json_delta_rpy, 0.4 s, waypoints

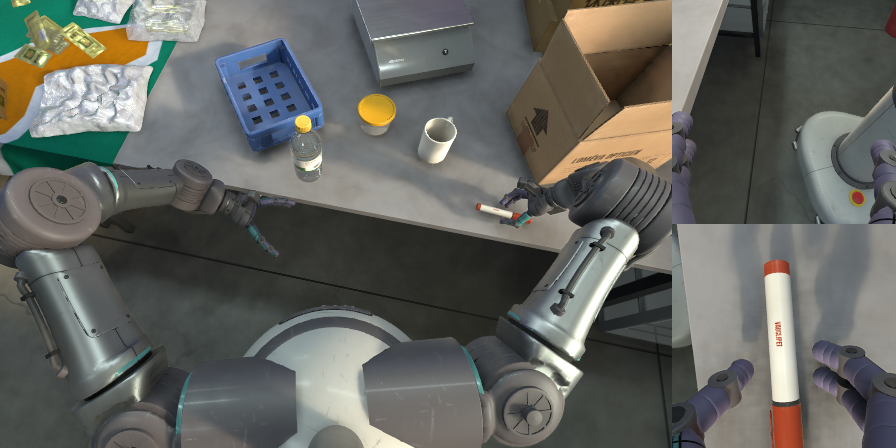R 329 -379 15, 18 44 -88, 93 -38 0, 29, tips 0 -21 96, 8 19 97, -8 19 97. L 307 69 85, -24 -78 -58, -95 30 -1, 83, tips 0 50 96, 8 -49 97, -8 -49 97. Camera 39 -6 698, 40 -4 -92, -9 -100 0

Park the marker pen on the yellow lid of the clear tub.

{"right": {"position": {"x": 0.2, "y": 0.1, "z": -2.0}, "grip": 0.19, "thumb": {"thumb_x": 0.0, "thumb_y": 9.3, "thumb_z": 0.0}, "index": {"index_x": 0.0, "index_y": -5.0, "index_z": 0.0}, "middle": {"middle_x": 0.0, "middle_y": -6.2, "middle_z": -0.2}}, "left": {"position": {"x": 0.0, "y": 0.0, "z": -0.1}}}
